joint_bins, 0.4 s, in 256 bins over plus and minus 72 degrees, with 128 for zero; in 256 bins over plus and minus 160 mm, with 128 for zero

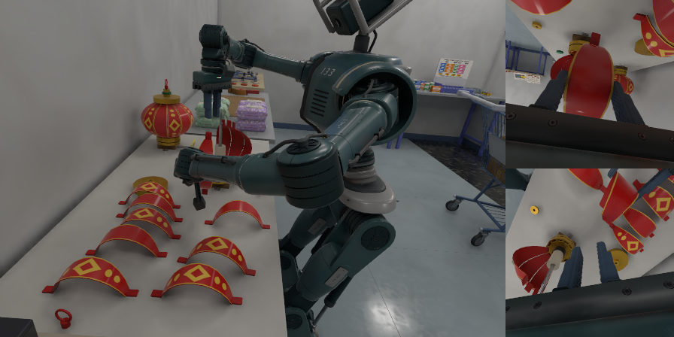R joints 98 15 -81 93 -81 101 -61, 427 -7 1092, 0 0 -100, 64 77 0, 22. L joints 74 57 -95 102 138 -41 98, 437 106 943, 1 -85 -52, 100 -2 4, 61. Torso joints 419. Base. Camera 322 871 1319, -3 -91 -41, -100 0 8

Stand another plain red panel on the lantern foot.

126 117 129 117 124 128 74 50 127 128 129 126 131 126 128 132 128 128 128 128
